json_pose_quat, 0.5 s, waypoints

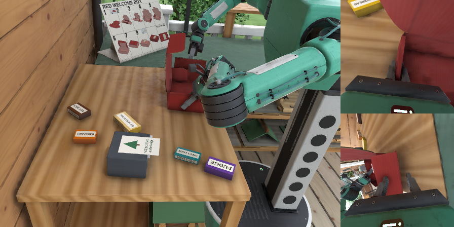R 430 -253 69, 22 72 -65, -3 -66 -75, 51. L 465 73 29, 58 -3 -82, -5 -100 0, 11. Base. Camera 571 1011 605, -5 -83 -55, -100 0 8
{"right": {"position": [0.430, -0.253, 0.069], "rotation": [0.405, -0.908, 0.060, -0.094], "gripper": 0.051}, "left": {"position": [0.465, 0.073, 0.029], "rotation": [0.009, 0.953, -0.025, 0.303], "gripper": 0.011}, "base": [0.000, 0.000, 0.000]}

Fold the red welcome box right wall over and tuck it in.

{"right": {"position": [0.439, -0.203, 0.074], "rotation": [0.447, -0.882, 0.078, -0.127], "gripper": 0.073}, "left": {"position": [0.465, 0.074, 0.021], "rotation": [0.005, 0.949, -0.024, 0.316]}}
